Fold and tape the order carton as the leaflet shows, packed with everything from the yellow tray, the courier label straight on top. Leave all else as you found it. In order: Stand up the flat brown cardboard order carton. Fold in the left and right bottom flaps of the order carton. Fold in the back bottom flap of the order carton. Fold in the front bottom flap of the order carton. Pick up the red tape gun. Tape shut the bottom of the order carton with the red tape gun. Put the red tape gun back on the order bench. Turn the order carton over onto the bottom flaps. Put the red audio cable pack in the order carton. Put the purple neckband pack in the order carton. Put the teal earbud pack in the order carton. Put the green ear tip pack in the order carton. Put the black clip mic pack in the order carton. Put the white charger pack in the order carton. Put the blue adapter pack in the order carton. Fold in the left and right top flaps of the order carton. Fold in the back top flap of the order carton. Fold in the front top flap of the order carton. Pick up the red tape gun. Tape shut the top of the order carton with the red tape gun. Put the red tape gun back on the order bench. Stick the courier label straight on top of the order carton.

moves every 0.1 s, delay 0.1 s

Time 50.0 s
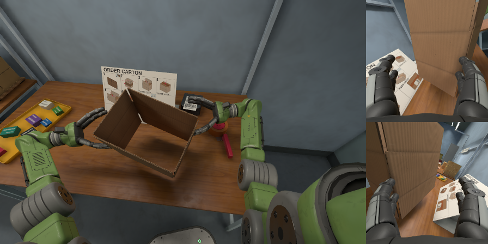C550 R508624363401504488487463592126t519427647i518574647m482574647r482427646e554618295 L420624347595501531528538412126t519574647i518426647m482426647r482574646e412608272

R494526500483500501500e499499502 L506526501484499493500e501514503
R494528499483500500500e499498503 L506528501484500494500e500512504
R495530498483500499500 L506529500484500495500
R494530497484501499500 L508530499485500496500
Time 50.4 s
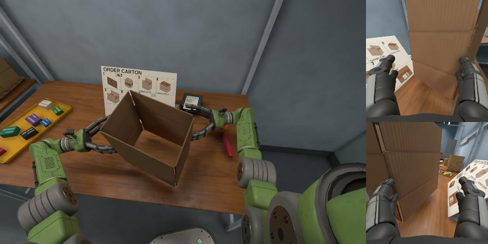C550 R506635363401500487487488598126t518426646i518574647m482574647r482427646e553618297 L422635348595499531531512406126t518574647i518426647m482426647r482574646e412612273

R489521496490501499500t500501501e496512499 L512521500491499498500e500503502
R485512495t500501501r500500501 L516511501
R483505495 L518505502t501500500
R483503496t500502501 L518503502
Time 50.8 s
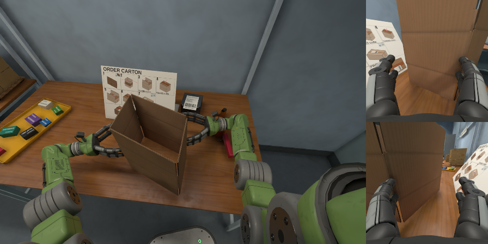C550 R501643362401500487487500599126t518426647i518574647m482574647r482426646e552621297 L428643348595500531531500405126t518574647i518426647m482426647r482574646e413614274

R484504496 L517504502
R484505496t501501500 L517504502t500500499
R483505496 L518504502
R483504496t501500500 L518505502t500501500
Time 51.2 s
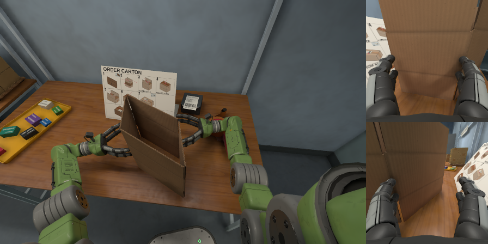C550 R494645361401500487487500599126t518427647i518574647m482574647r482426647e549623295 L435645350595500531531501405126t519574646i518426647m482426647r482574646e418616273

R491504497 L510504501
R497503500 L503504500499499499500t500498502r500497502
R510502502t500509504r500508503 L490502498t500496502r500495502
R524500504r500509503 L477500495t500496501r500495502
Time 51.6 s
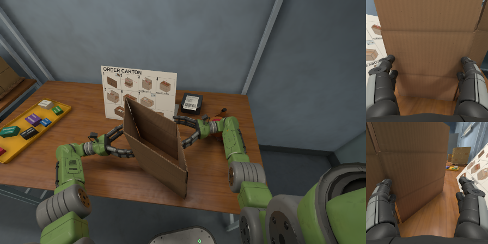C550 R492647360401500485485500599126t519423645i518574647m482574647r482422645e547623296 L437647350596500529529500404126t519576646i518426647m482426647r482576646e419617274

R529500504t500505502r500503501 L472499493t499497501r500498501
R527499504r500499500 L474499494
R524499503t500501500 L477499495t500501500r500501500
R521500503t500499499 L480499496
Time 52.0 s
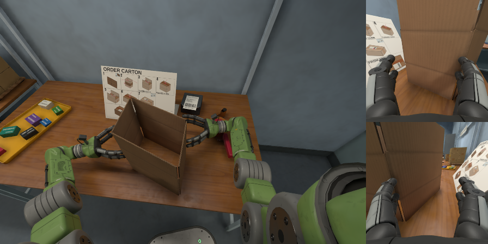C550 R503647362401500487487500599126t519430648i518574647m482574647r482427647e552622299 L426647348595500531531500405126t518573647i518426647m482426647r482573647e412615275

R513499502t500497499 L488499497
Rt500497499 L496499498
hold
hold
hold
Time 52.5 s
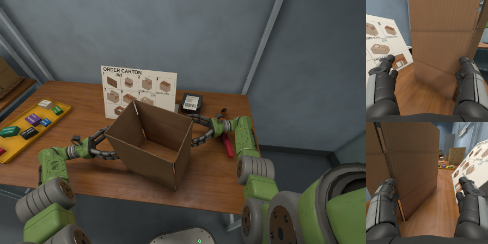C550 R507647363401500487487500599126t519427647i518574647m482574647r482426647e554620300 L421647347595500531531500405126t518574647i518426647m482426647r482574647e408613276

hold
R513499507 L488499491
R522499516 L479499482
R503499519 L498499479
R475499518 L526499480
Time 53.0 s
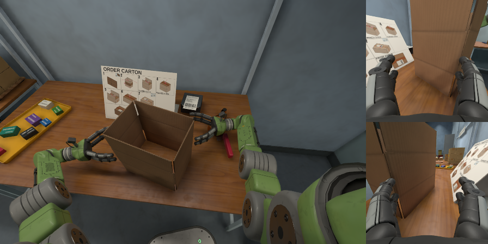C550 R513647368401499487487500599126t519427647i518574647m482574647r482426647e557616308 L416647343595500532532500405126t518574647i518426647m482426647r482574647e406611274

R458499515 L542499483
R455499511 L543499487
R468499500e488500504 L528499498e526529484
R484499490 L510500509500499500500e511525496
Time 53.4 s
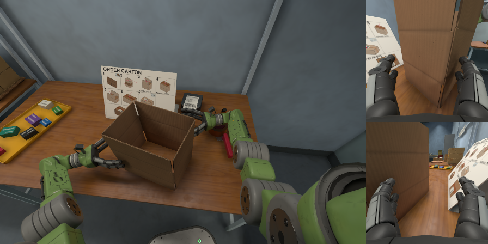C550 R498647374401499487487500599126t519427647i518574647m482574647r482426647e551616312 L430647337595500532532500405126t518574647i518426647m482426647r482574647e418615265

R496500483e497516478 L497500514500497500500e501508502
R502500480500499500500 L489499515501496499500
R503500477 L487499517501495499500
R502498476500499500500 L486498520500495500500
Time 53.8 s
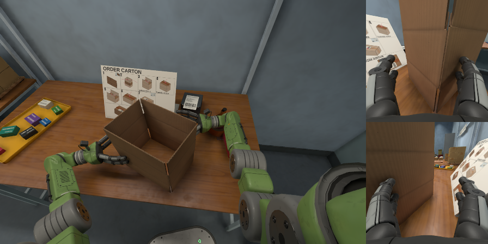C550 R494647368401500487487500599126t519427647i518574647m482574647r482426647e549619305 L431647342594500535535500406126t519574647i518426647m482426647r482574647e419620266

R500500473500498500500 L488499522500494501500
R498500471 L490499523500493501500
R496499471500498501500 L492500523500493500500
R494499471500498501500 L495499522500494500500
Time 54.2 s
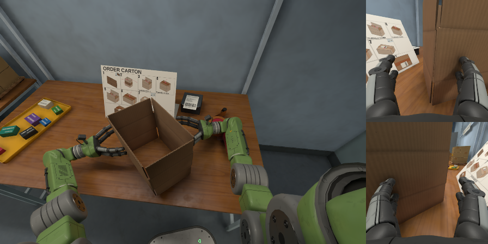C550 R494647357401501485485500599126t519427647i518574647m482574647r482426647e548623293 L425646352591500542542500409126t519574647i518426647m482426647r482574647e415619271

R491500473500498501500 L498499522500494500500
R489500475500498501500 L500499520500494501500
R490499479 L501499516500494501500
R493499484500499500500 L501500511
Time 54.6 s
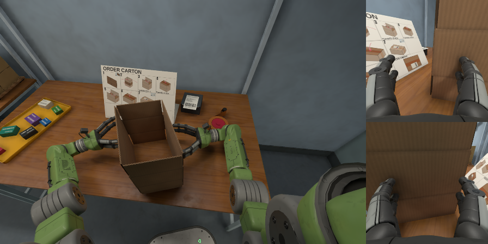C550 R491647346401500483483500599126t519427647i518574647m482574647r482426647e546626282 L423646362587500549549500413126t519574647i518426647m482426647r482574647e414618275

R502500492 L497500503500498500500
R511500500 L491499494
R515499505 L491499479
R514499506 L494499468500501500500
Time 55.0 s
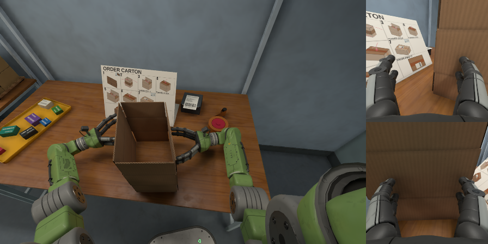C550 R491647342402500482482500598126t519427647i518574647m482574647r482426647e546627279 L422647365585500552552500415126t519574647i518426647m482426647r482574647e413618276

R509500503 L498499475
hold
hold
R500499500
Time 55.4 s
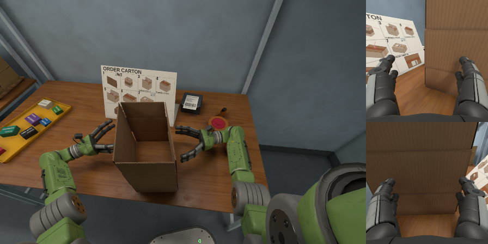C550 R495647344402500482482500598126t519427647i518574647m482574647r482426647e547626282 L420646356585500552552500415126t519574647i518426647m482426647r482574647e415620270

hold
hold
hold
hold
